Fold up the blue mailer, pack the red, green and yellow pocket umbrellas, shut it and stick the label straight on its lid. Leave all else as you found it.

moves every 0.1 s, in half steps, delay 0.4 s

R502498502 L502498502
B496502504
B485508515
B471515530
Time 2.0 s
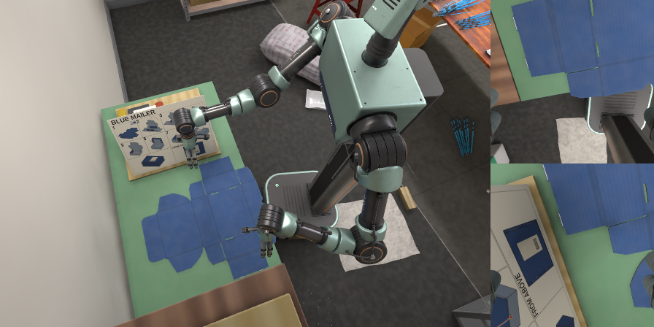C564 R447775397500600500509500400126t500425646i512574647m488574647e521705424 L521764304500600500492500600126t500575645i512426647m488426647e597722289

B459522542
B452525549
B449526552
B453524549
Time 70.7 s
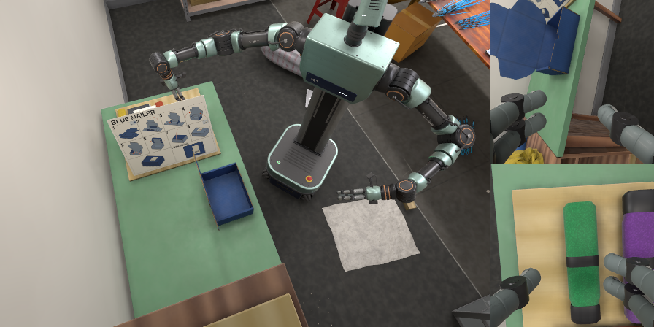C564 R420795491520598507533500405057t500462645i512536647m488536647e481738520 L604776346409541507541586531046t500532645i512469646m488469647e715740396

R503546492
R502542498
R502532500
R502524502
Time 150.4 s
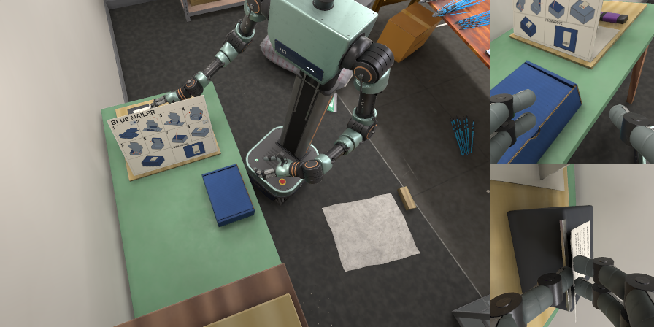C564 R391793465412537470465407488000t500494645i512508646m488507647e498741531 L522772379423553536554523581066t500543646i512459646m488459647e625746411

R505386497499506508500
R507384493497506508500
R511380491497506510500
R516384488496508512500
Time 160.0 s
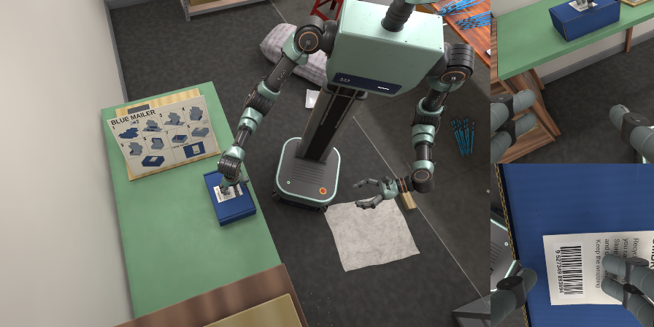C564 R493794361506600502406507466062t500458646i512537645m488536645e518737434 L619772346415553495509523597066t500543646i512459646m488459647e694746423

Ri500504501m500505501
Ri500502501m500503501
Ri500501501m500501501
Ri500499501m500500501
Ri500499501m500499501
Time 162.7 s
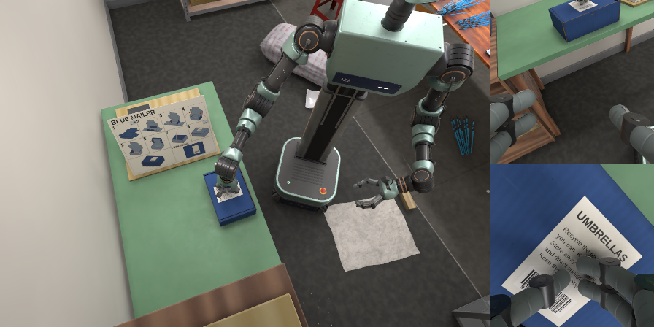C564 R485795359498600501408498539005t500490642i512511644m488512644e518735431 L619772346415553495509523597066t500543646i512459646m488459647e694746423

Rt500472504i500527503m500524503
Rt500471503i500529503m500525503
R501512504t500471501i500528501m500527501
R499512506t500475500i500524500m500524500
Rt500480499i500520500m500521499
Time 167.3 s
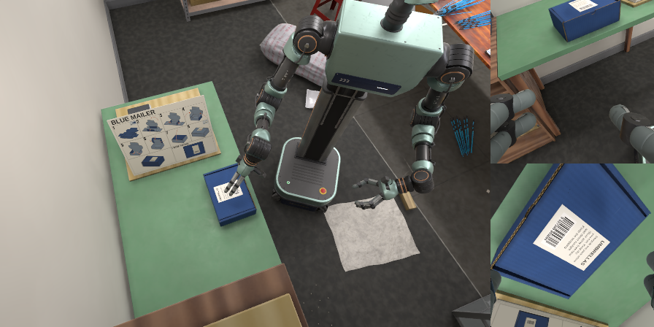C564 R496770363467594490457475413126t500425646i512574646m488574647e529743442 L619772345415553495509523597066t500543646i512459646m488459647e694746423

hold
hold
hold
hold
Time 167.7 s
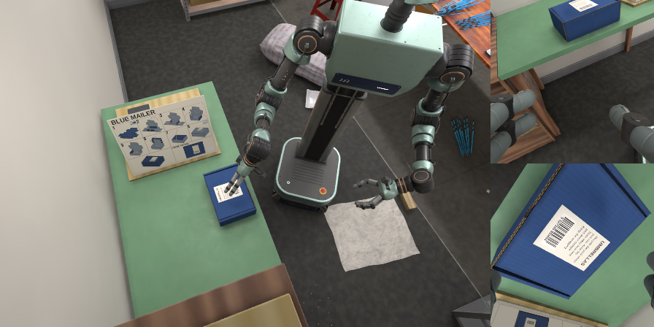C564 R496771363467594490457476413126t500425646i512574646m488574647e529743442 L619772345415553495509523597066t500543646i512459646m488459647e694746423

hold
hold
hold
hold
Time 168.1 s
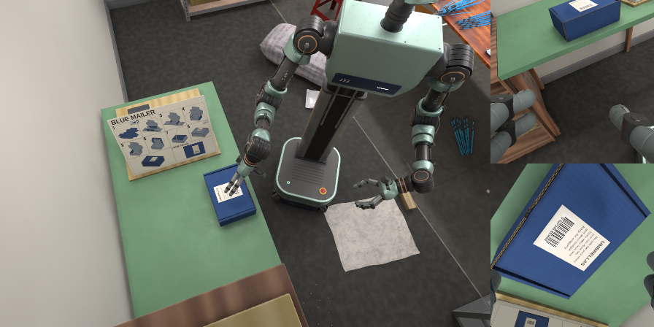C564 R496770363467594490457476413126t500425646i512574646m488574647e529743442 L619772345415553495509523597066t500543646i512459646m488459647e694746423

done
